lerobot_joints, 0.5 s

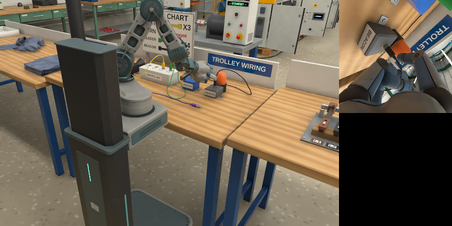R joints -62 116 25 134 -38 -27 -41, 556 -99 958, 84 -21 -50, 48 -13 87, 0, tips 0 22 127, 18 0 158, 0 -18 95, -18 0 158. Torso joints 595. Base. Camera -718 -719 1468, 73 51 -46, 58 -82 0
{"j1.pos": -62.3, "j2.pos": 115.6, "j3.pos": 24.9, "j4.pos": 134.4, "j5.pos": -37.9, "j6.pos": -26.7, "j7.pos": -40.9, "grip.pos": 0, "thumb_x.pos": 0.0, "thumb_y.pos": 22.5, "thumb_z.pos": 127.2, "index_x.pos": 18.0, "index_y.pos": 0.0, "index_z.pos": 157.8, "middle_x.pos": 0.0, "middle_y.pos": -17.9, "middle_z.pos": 95.1, "ring_x.pos": -18.0, "ring_y.pos": 0.0, "ring_z.pos": 157.6, "t1.pos": 594.7, "forward.pos": 0.0, "left.pos": 0.0, "turn_left.pos": 0.0}

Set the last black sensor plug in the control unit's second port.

{"j1.pos": -55.2, "j2.pos": 115.6, "j3.pos": 8.4, "j4.pos": 135.6, "j5.pos": -47.3, "j6.pos": 1.6, "j7.pos": -12.7, "grip.pos": 0, "thumb_x.pos": 0.0, "thumb_y.pos": 28.9, "thumb_z.pos": 120.0, "index_x.pos": 17.6, "index_y.pos": 0.0, "index_z.pos": 157.7, "middle_x.pos": 0.0, "middle_y.pos": -23.5, "middle_z.pos": 97.1, "ring_x.pos": -18.5, "ring_y.pos": 0.0, "ring_z.pos": 157.5, "t1.pos": 594.7, "forward.pos": -0.1, "left.pos": 0.0, "turn_left.pos": 0.0}
